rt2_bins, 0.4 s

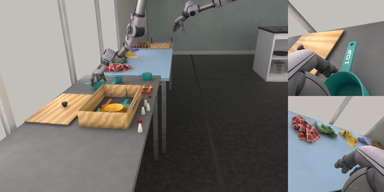R 311 -368 340, 0 0 -100, 100 0 0, 96, tips 15 -12 123, 26 105 124, 5 106 125, -16 106 122, -40 102 103. L 404 402 49, 0 0 -100, 6 -100 0, 96, tips 15 13 123, 26 -102 126, 5 -106 125, -11 -40 66, -27 -38 60. Base. Camera -984 1159 573, 70 -60 -38, -66 -75 -4

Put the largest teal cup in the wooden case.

0 128 128 128 128 128 128 0 128 128 128 128 128 128 128 128 128 128 128 128 128 128 128 128 128 128 128 128 128 9 128 124 130 128 134 129 128 132 128 128 128 128 128 128 128 128 128 128
